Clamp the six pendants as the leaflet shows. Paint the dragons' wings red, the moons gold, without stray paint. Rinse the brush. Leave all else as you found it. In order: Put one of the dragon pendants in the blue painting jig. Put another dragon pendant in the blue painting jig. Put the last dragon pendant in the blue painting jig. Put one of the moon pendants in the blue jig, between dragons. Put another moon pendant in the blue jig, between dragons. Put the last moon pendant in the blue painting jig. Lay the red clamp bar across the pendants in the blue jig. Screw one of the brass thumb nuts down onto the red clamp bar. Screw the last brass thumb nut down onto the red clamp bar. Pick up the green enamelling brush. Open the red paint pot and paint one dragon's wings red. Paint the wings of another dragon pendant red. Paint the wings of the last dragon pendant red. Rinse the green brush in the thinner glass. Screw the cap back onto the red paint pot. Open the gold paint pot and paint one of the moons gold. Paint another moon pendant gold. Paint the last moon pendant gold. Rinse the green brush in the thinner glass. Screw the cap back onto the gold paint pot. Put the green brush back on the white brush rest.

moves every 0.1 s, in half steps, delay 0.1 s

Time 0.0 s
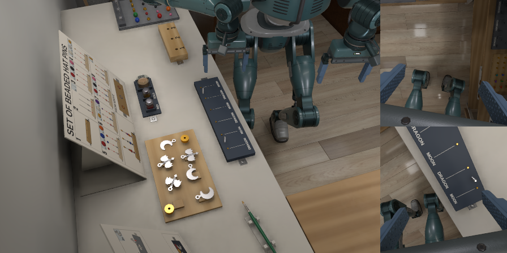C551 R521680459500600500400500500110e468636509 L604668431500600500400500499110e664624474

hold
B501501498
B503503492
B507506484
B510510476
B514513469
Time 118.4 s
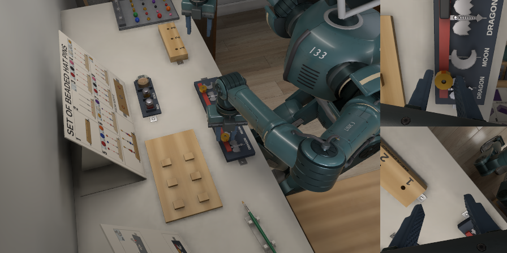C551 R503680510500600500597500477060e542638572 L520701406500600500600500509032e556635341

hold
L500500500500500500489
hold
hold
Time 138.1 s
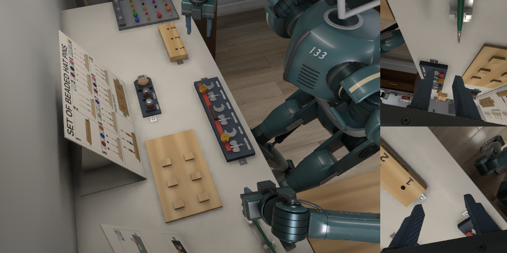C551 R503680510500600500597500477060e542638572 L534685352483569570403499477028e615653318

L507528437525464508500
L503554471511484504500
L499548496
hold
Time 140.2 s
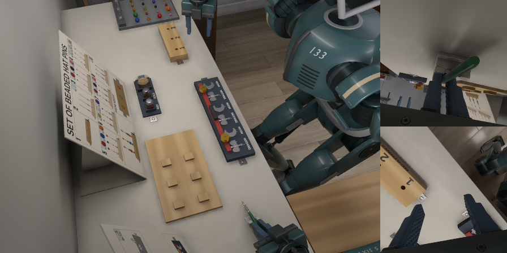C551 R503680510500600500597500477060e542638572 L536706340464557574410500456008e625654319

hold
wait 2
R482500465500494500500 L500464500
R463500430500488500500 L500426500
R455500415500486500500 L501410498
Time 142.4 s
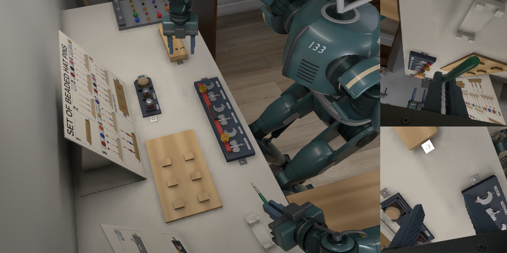C551 R487680484500600500600500498060e516627553 L542687345460557572412500452007e635653329

B493470529
B493467532
B493465534
B492463535
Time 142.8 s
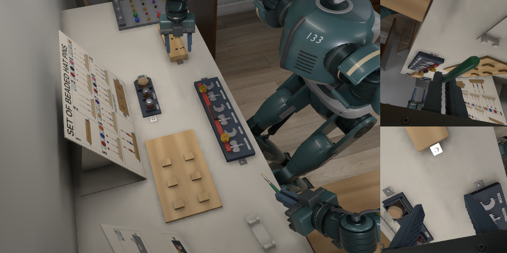C551 R485680487500600500600500507060e507627558 L551687353454557568417500444007e645653345

B492462536
B492461537
B492461538
B492461538
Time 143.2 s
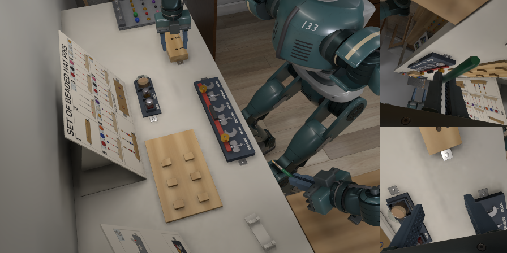C551 R481680490500600500598500517060e496627563 L561687364447557563423500436007e655653366

B492461538
B492461537
B492463536
B493464534
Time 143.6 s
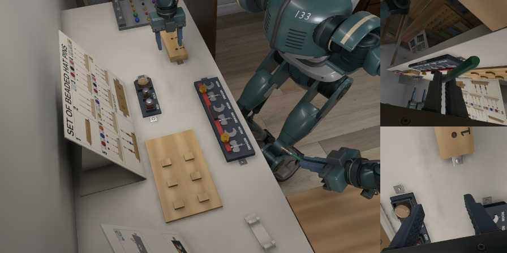C551 R476680493500600500596500528060e483627567 L570687376440557556431500428007e663653389

B493467532
B493469530
B494472528
B495475525
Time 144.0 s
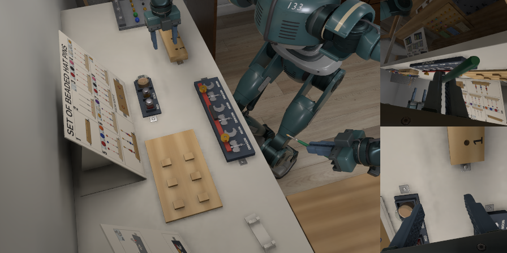C551 R472680495500600500593500538060e472627569 L577687388435557550438500421007e668653410

B495478521
B496481518
B497485514
B498489510
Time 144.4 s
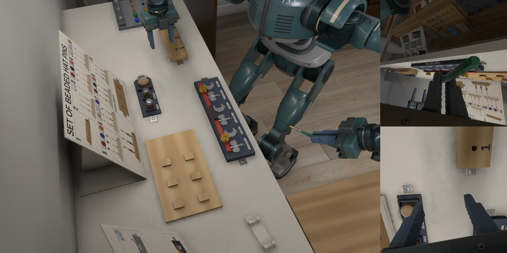C551 R469680496500600500590500544060e464627570 L581687396432557546444500417007e671653424

B498494506
hold
hold
hold
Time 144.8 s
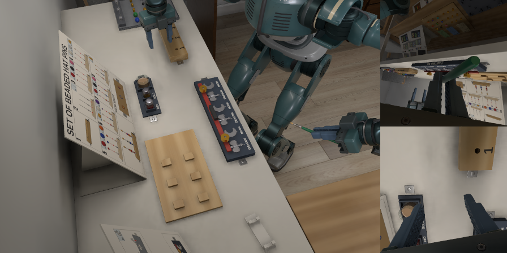C551 R468680496500600500589500545060e462627570 L582687399431557545445500416007e671653429

hold
hold
R496504478500542500497
R493508456500584500494
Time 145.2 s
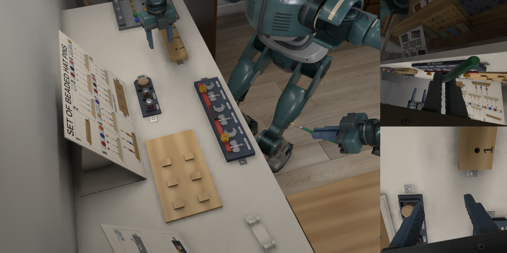C551 R468680496500600500590500543060e462627570 L582687399431557545445500416007e671653428

R490512445500602500500
R490510445500602500500e508482446
R492510445500602500500e511480445
R492510445497602501495e512482447
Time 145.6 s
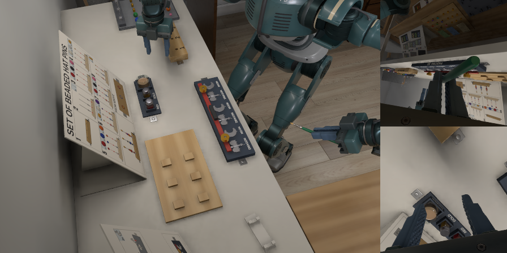C551 R466682484500600501596500471054e462624560 L582687399431557545445500416007e671653428

R492510445497602501500
R490510445500602500497
R490510445500602500500
R491512447498602499497
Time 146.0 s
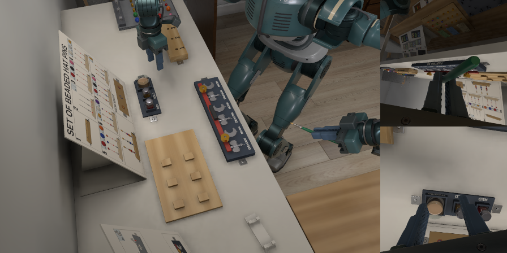C551 R464684472500600501550501414046e465621548 L582687399431557545445500416007e671653428

R491510447497602501500
R492510445500604500497e524494443
R492510445500602500500e527496439
R490510445497602501500
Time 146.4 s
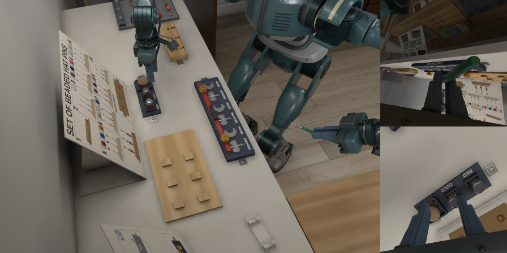C551 R463686461500600501477501403040e469621536 L582687399431557545445500416007e671653428

R490510445497602501500
R491512447498600499496
R493524454500588500500
R493532462500572500500
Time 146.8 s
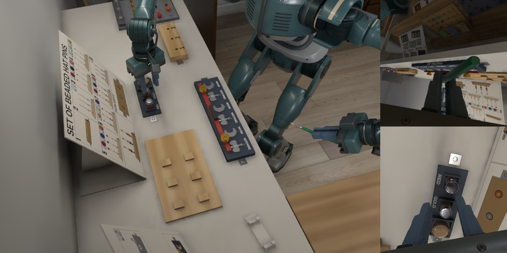C551 R461689450500600500418500443036e475623523 L582687399431557545445500416007e671653428

R496524478498542499500
R499508491
R500500500499502502500
hold
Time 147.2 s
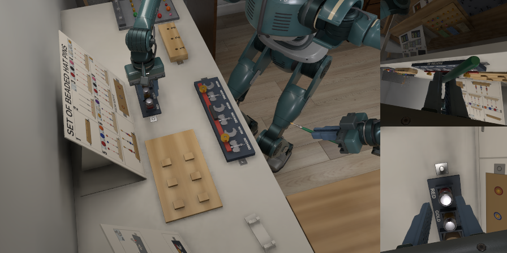C551 R460693446500600500406500466036e478626517 L582687399431557545445500416007e671653428

hold
R496516501500514500500
R492532504501526498500
R494538505501520498500
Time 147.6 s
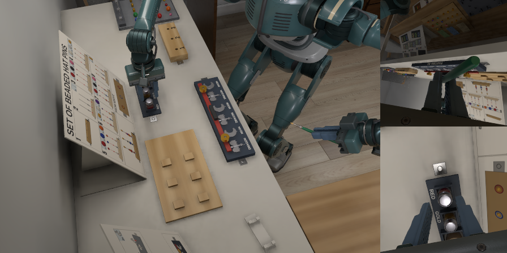C551 R459695446500600500404500472036e478626517 L582687399431557545445500416007e671653428

R497530503498508499500
R500518500
R500506500
hold
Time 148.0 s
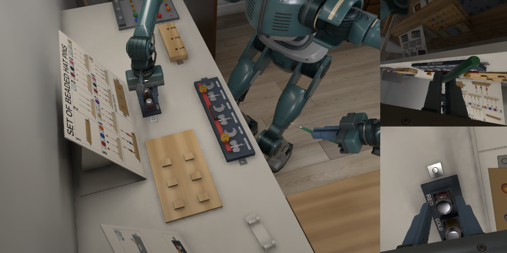C551 R459701446500600500402500478036e477629517 L582687399431557545445500416007e671653428

R500500500500500500490
hold
hold
hold
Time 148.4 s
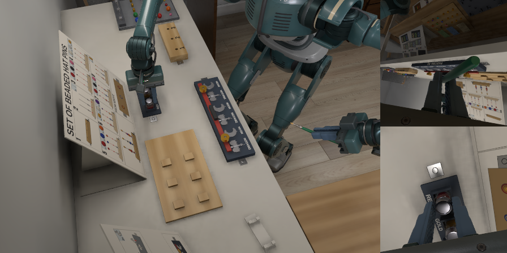C551 R459701446500600500402500478026e476629517 L582687399431557545445500416007e671653428

R500500500500500500491
hold
hold
hold
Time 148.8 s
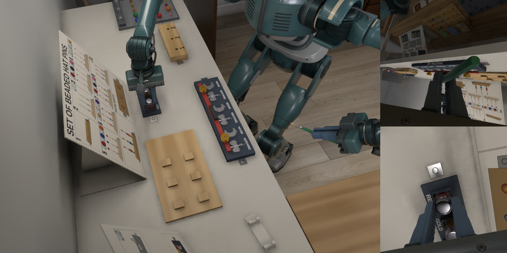C551 R459701446500600500402500478024e477629517 L582687399431557545445500416007e671653428

R500500500500500500493
R500500500500500500504
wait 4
R500500500500482500500
R500500500502464501500
R500500500502450501500
R500500500500440500500
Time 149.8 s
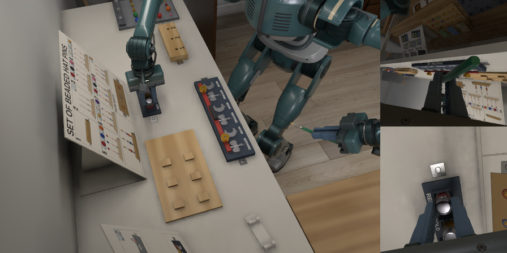C551 R459701446500600500406500466024e476630517 L582687399431557545445500416007e671653428

R500500500500416500500
R500500500499394502500
R500500500499384502500
R500500500500384500500
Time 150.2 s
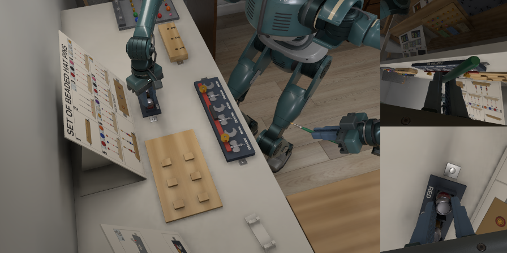C551 R459701446500600500440500420024e475632518 L582687399431557545445500416007e671653428

R500500500502384501500e497508501
R500500500499384502500
R500500500499384502500
R500500500500384500500
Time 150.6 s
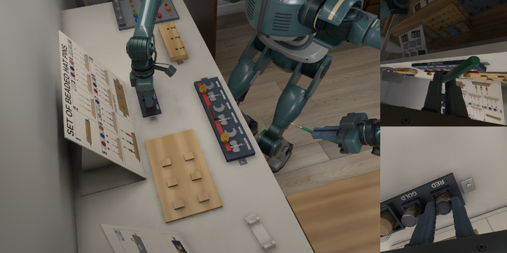C551 R459700446500600500520500402024e474634519 L582687399431557545445500416007e671653428

R501500498502384501500
R501500498500384500500
R501500498500384500500
R500500500500386500500e499502504
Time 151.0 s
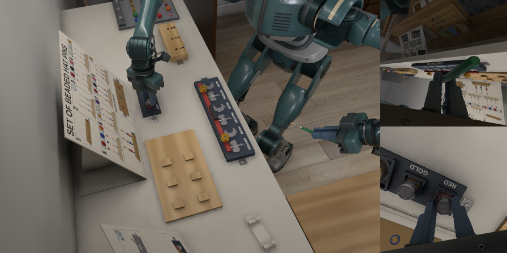C551 R459700446500600501587500450024e473636519 L582687399431557545445500416007e671653428

R501500498499384502500
R501500498499384502500
R501500498500384500500
R501500498500384500500
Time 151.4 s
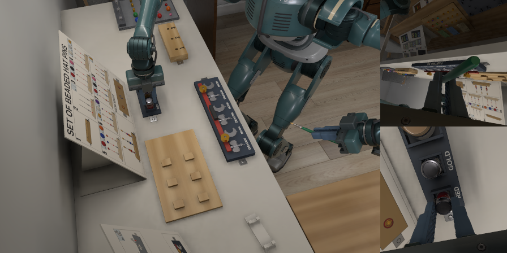C551 R459700447499600501595500531024e472638519 L582687399431557545445500416007e671653428

R501500498500384500500
R501500498500384500500
R501500498500384500500
R503500499500384500500
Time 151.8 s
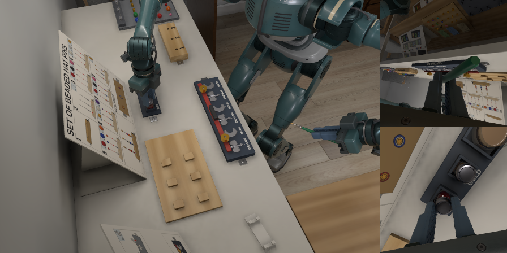C551 R459700447499600501540500592024e472640519 L582687399431557545445500416007e671653428

R503500499500386500500e497504501
R503500499501386498500
R503500499501384498500
R501500498500392500500
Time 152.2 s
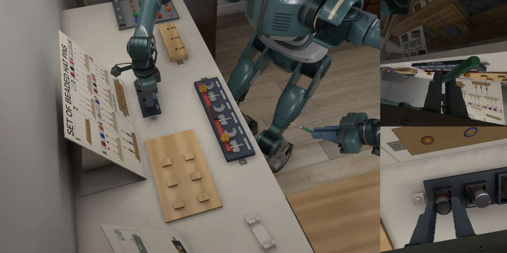C551 R459700446500600500458499591024e471641520 L582687399431557545445500416007e671653428

R500500500500432500500
R500500500500474500500
hold
hold
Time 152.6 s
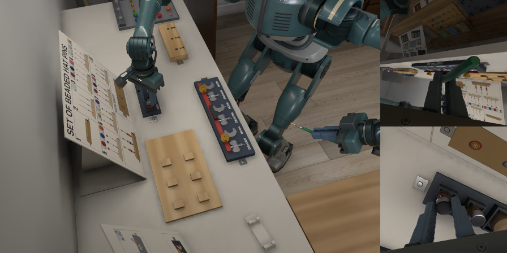C551 R459700446500600500418500558024e471642520 L582687399431557545445500416007e671653428

R500480500 L465496525489524488500
R497460503 L429492547478550476500
R484444518500506500500 L409490556472560470500
R469442539500512500500 L412490554468560473500
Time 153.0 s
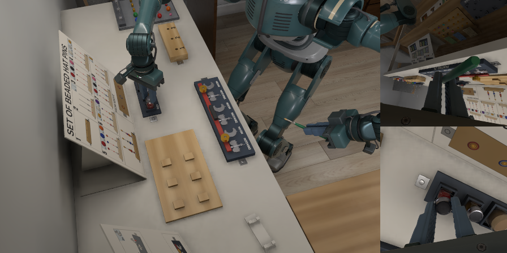C551 R459696446500600500418500558024e471640520 L575686403445566551431499427007e664654422

R454456559500518500500e476472551 L412490554465560479500
R442480572500522500500e471482566 L411488552463560484500e369480451
R436492578501524498500e470492570 L412488548462560488500
R435494580501524498500 L410488545461560492500
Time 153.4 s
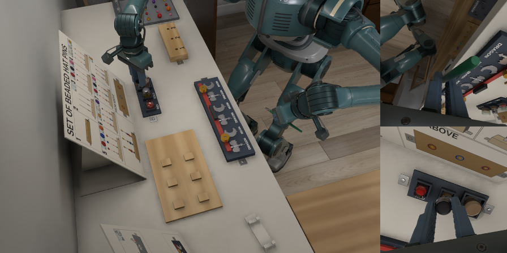C551 R450687458500600500426500567024e466635531 L556684414481585549407499464007e637653408

R435494580500524500500 L409488545461558496500
R435494580502524501500 L405486544460560500500
R436492578502524501500 L403486543461560505500
R436492578500524500500 L400486544462560509500
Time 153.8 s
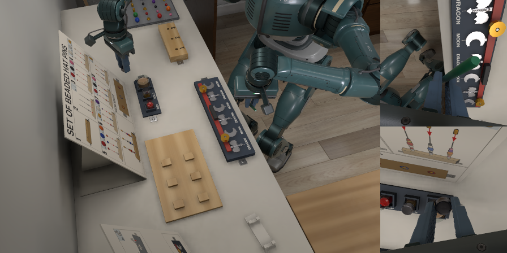C551 R436686475500600500439500579024e461635545 L537681424501597526400499508007e608646406

R436492578500524500500 L400484544462558513500
R436492578500524500500 L398484546463560518500
R436494578500524500500 L396484545466560523500
R439494573500522500500e499498537 L391482546468560528500e436476539
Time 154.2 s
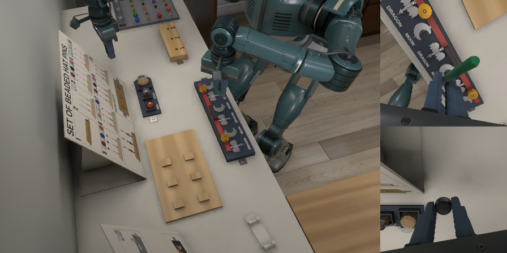C551 R423684492500600500454500589024e459636556 L515678433499600497414500551007e586640412

R462496547502514501500 L391480548473560532500e447478536
L390480550475560532500e452490533
L390480551479560535500
R500500500 L391482554484560537500
